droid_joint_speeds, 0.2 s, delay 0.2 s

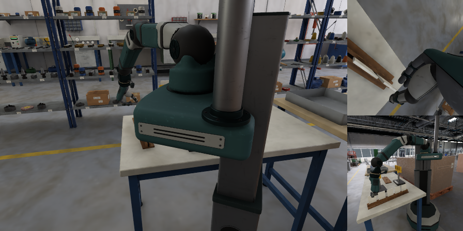R joints 39 79 47 35 -80, 585 -469 119, -26 -56 -79, 75 40 -53, 20, tips 15 6 125, 20 41 116, 5 41 113. Torso joints 777. Base. Camera -104 546 552, 34 -85 -39, -93 -37 -1

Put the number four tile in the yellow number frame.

[0.03, 0.26, -0.27, 0.01, -0.03, 0.78, 0.000, 0.000, 0.000, 0.000, 0.000, 0.000, 0.000, 0.000, 0.000, 0.000, 0.000, 0.000, 0.00]
